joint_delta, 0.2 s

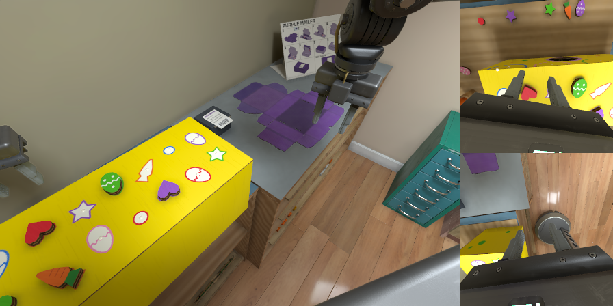R joints 142 48 -130 120 -75 28 28, 435 -364 350, 0 0 -100, -81 -59 0, 50. L joints 130 38 -119 122 -72 15 2, 484 275 326, 17 3 -99, 20 -98 1, 46. Torso joints 758. Base. Head -18 47. Camera 125 -25 674, 65 -21 -73, -31 -95 0

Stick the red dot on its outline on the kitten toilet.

R499499500500500499500500 L468566437456499439490500 B500500500
